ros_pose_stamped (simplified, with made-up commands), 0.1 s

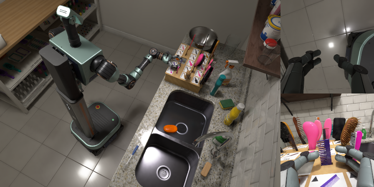R 602 -490 1041, 23 -97 0, -97 -23 -6, 36, tips 0 -27 129, 12 26 131, -12 25 131. L 132 352 386, 7 13 -99, -2 -99 -13, 32, tips 0 25 145, 12 -24 147, -12 -23 146. Base. Camera -427 -884 2193, 44 33 -84, 64 -77 4
right_pose: {position: {x: 0.6023, y: -0.4904, z: 1.0414}, orientation: {x: 0.539, y: -0.457, z: 0.568, w: 0.422}}
right_gripper: {position: 0.0357}
right_thumb: {thumb_x: 0.0000, thumb_y: -0.0271, thumb_z: 0.1291}
right_index: {index_x: 0.0115, index_y: 0.0260, index_z: 0.1312}
right_middle: {middle_x: -0.0115, middle_y: 0.0254, middle_z: 0.1309}
left_pose: {position: {x: 0.1315, y: 0.3524, z: 0.3855}, orientation: {x: -0.997, y: 0.015, z: -0.037, w: 0.067}}
left_gripper: {position: 0.0322}
left_thumb: {thumb_x: 0.0000, thumb_y: 0.0254, thumb_z: 0.1453}
left_index: {index_x: 0.0115, index_y: -0.0244, index_z: 0.1467}
left_middle: {middle_x: -0.0115, middle_y: -0.0233, middle_z: 0.1464}
base: {forward: 0.0000, left: 0.0000, turn_left: 0.000}

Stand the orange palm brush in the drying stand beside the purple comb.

right_pose: {position: {x: 0.6022, y: -0.4901, z: 1.0416}, orientation: {x: 0.539, y: -0.457, z: 0.568, w: 0.422}}
right_thumb: {thumb_x: 0.0000, thumb_y: -0.0269, thumb_z: 0.1291}
right_index: {index_x: 0.0115, index_y: 0.0261, index_z: 0.1311}
right_middle: {middle_x: -0.0115, middle_y: 0.0255, middle_z: 0.1308}
left_pose: {position: {x: 0.1317, y: 0.3523, z: 0.3855}, orientation: {x: -0.997, y: 0.015, z: -0.037, w: 0.067}}
left_gripper: {position: 0.0324}
left_thumb: {thumb_x: 0.0000, thumb_y: 0.0255, thumb_z: 0.1453}
left_index: {index_x: 0.0115, index_y: -0.0239, index_z: 0.1467}
left_middle: {middle_x: -0.0115, middle_y: -0.0240, middle_z: 0.1461}
base: {forward: 0.0001, left: -0.0002, turn_left: 0.000}
